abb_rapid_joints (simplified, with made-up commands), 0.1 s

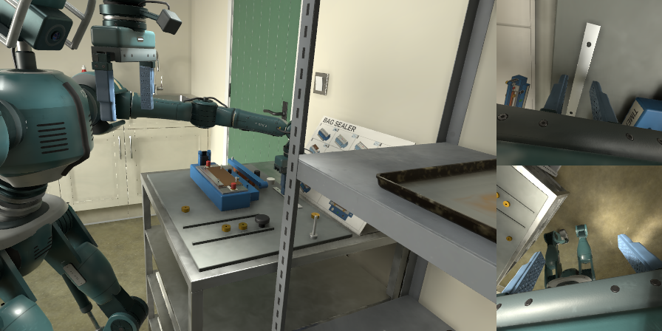R joints 152 35 -121 97 -42 97 -129, 379 -173 383, 0 0 -100, 0 -100 0, 110. L joints 84 31 -89 30 -91 84 -56, 621 399 44, -1 1 -100, -82 -57 0, 34. Torso joints 359. Base. Camera 681 -690 481, -18 93 -31, 98 20 5
T_ROB_R: MoveAbsJ [152.4,35.2,-120.6,97.0,-41.6,96.5,-129.3], v10, fine, tool0;
T_ROB_R: g_MoveTo 110.0;
T_ROB_L: MoveAbsJ [83.5,30.9,-88.8,29.7,-91.3,84.5,-56.2], v10, fine, tool0;
T_ROB_L: g_MoveTo 33.7;
Set_torso [358.8];
Set_base [0.0,0.0,0.0];

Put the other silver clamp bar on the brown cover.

T_ROB_L: MoveAbsJ [83.1,31.3,-88.6,30.5,-91.2,83.7,-55.9], v40, fine, tool0;
Set_base [0.1,-0.2,0.0];
